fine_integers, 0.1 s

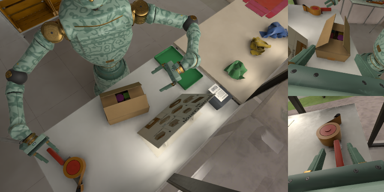R 656 -465 839, 76 44 -47, 50 -86 0, 60. L 494 208 990, 0 -85 -53, -100 0 -1, 110. Base. Camera 850 -48 1765, -35 18 -92, 35 93 5
65626,-46516,83873,-23990,-6524,-14421,5993,49421,20771,98966,16057,-16128,8953,10968,0,0,0

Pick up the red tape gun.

65707,-46433,81407,-23934,-6619,-14379,5993,49433,20750,98981,16055,-16128,8955,10968,14,-12,-3
